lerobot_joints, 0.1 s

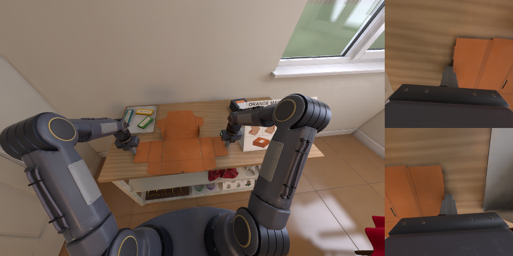R joints 8 37 -4 95 -22 46 7, 492 -292 18, 0 3 -100, -5 -100 -3, 0. L joints 3 41 -8 89 -17 49 0, 520 277 18, 0 -3 -100, -4 -100 3, 0. Torso joints 411. Base. Head -8 47. Camera 53 -11 675, 68 -9 -73, -14 -99 0
{"right_j1.pos": 7.8, "right_j2.pos": 37.1, "right_j3.pos": -3.9, "right_j4.pos": 94.7, "right_j5.pos": -22.0, "right_j6.pos": 46.5, "right_j7.pos": 7.0, "right_grip.pos": 0, "left_j1.pos": 3.0, "left_j2.pos": 41.2, "left_j3.pos": -7.8, "left_j4.pos": 88.7, "left_j5.pos": -17.5, "left_j6.pos": 48.7, "left_j7.pos": 0.1, "left_grip.pos": 0, "t1.pos": 411.1, "forward.pos": 0.0, "left.pos": 0.0, "turn_left.pos": 0.0, "pan.pos": -7.9, "tilt.pos": 46.6}

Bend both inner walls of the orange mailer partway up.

{"right_j1.pos": 6.9, "right_j2.pos": 35.3, "right_j3.pos": -3.3, "right_j4.pos": 94.4, "right_j5.pos": -21.3, "right_j6.pos": 49.0, "right_j7.pos": 7.2, "right_grip.pos": 1, "left_j1.pos": 2.0, "left_j2.pos": 39.4, "left_j3.pos": -7.4, "left_j4.pos": 88.5, "left_j5.pos": -16.9, "left_j6.pos": 51.0, "left_j7.pos": 0.4, "left_grip.pos": 0, "t1.pos": 411.1, "forward.pos": 0.1, "left.pos": 0.2, "turn_left.pos": 0.0, "pan.pos": -7.9, "tilt.pos": 46.6}
